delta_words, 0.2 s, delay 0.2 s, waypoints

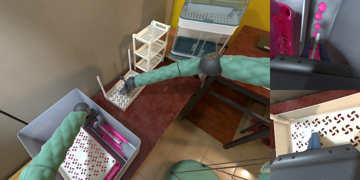R -147 886 604, -51 84 16, 50 14 85, 0. L -309 829 317, 3 100 4, 62 -5 78, 30. Base. Camera 904, -3 82 58, 100 3 0

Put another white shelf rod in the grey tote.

R right 1 down 15 near 1 tipnear 1 tipright 1 L left 4 up 97 near 4 tipaway 0 B500500500
